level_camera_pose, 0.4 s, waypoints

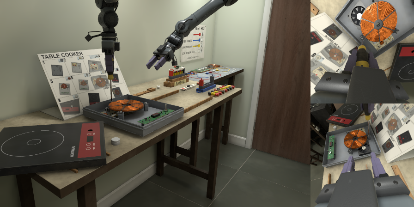R -9 204 1259, -56 55 -62, -74 0 67, 46. L -200 193 1121, 0 100 -1, 0 -1 -100, 31. Base. Camera 1195, 0 30 95, 100 -2 0
R498551565444555438426500567046 L450548530500600499500499400031 B500500500

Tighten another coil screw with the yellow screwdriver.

R498551565444556438426500567046 L450549530499600500419499441000
